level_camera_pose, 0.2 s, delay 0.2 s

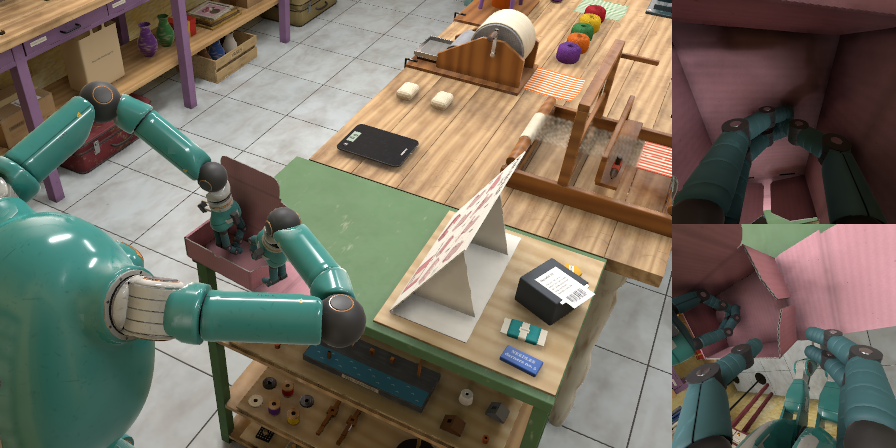R -150 1127 1213, -25 88 40, 57 47 -68, 47, tips 0 -33 146, 12 31 147, -12 31 147. L -232 1191 1351, 17 98 5, 56 -14 82, 0, tips 0 0 142, 12 2 143, -12 0 144. Base. Camera 2057, 1 63 77, 100 -2 0
R463782553475588540557547432047t500500500i500500500m500500500 L442798588517598505556486582000t500500500i500500500m500500500 B500500500

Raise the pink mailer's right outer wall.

R462782550469584545531553421047t500499499 L441801587515599504556488582000t500478485i500515491m500517490
